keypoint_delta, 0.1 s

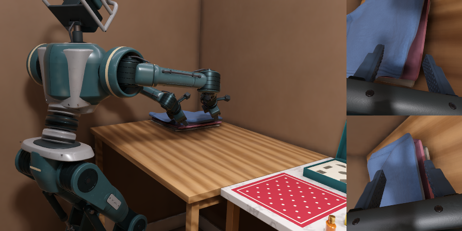R 215 388 1724, 22 60 77, 40 67 -63, 60. L 55 393 1627, 35 55 76, 43 63 -65, 60. Base. Camera 1227, 0 23 97, 100 -2 0

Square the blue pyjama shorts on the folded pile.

R500492489500500499500500499 L497493488500500500500500500 B500500500
